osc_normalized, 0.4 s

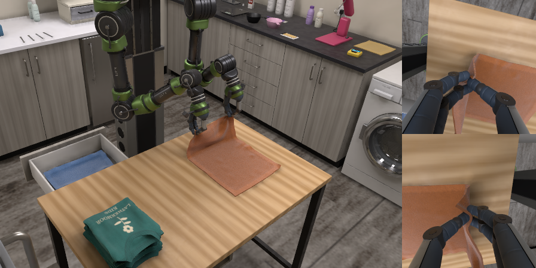R 382 -34 956, -10 0 -99, -99 -4 10, 0, tips 0 -5 145, 12 5 147, -12 5 147. L 376 180 966, -6 0 -100, 99 14 -6, 0, tips 0 6 145, 12 -7 147, -12 2 146. Base. Camera 1386 -947 1851, -61 57 -56, 66 75 5

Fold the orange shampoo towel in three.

[-0.135, -0.005, -0.035, 0.004, -0.086, -0.015, 1.00, 0.000, 0.000, 0.000, 0.000, 0.000, 0.000, 0.000, 0.000, 0.000, -0.111, 0.004, -0.072, -0.001, -0.055, 0.001, 1.00, 0.000, 0.000, 0.000, 0.000, 0.000, 0.000, 0.000, 0.000, 0.000, 0.000, 0.000, 0.000]
